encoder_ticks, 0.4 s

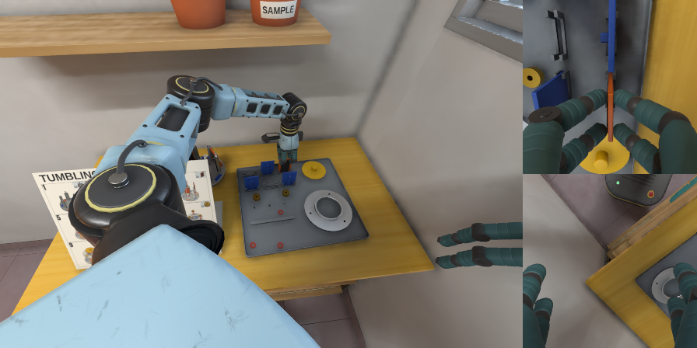R joints -46 147 65 111 -56 80 139, 402 -98 1161, 0 0 -100, -29 96 0, 112, tips 19 -66 131, 19 66 131, -19 66 131, -19 -66 131. L joints 83 57 -104 70 -87 69 72, 527 414 903, 0 0 -100, 52 85 0, 4, tips 19 10 131, 19 -10 131, -19 -10 131, -19 11 131. Torso joints 770. Base. Head 49 50. Camera 104 60 1466, 42 49 -77, 76 -65 0
1525,3717,2782,3306,1414,2961,3626,112,19,-66,131,19,66,131,-19,66,131,-19,-66,131,2989,2697,862,2847,1062,2837,2864,4,19,10,131,19,-10,131,-19,-10,131,-19,11,131,770,0,0,2048,2610,2616

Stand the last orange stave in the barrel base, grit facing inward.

1525,3717,2782,3306,1414,2960,3627,112,19,-66,131,19,66,131,-19,66,131,-19,-66,131,3007,2710,866,2866,1060,2857,2870,0,19,1,126,19,6,124,-19,4,124,-19,-4,124,770,0,0,2048,2609,2615
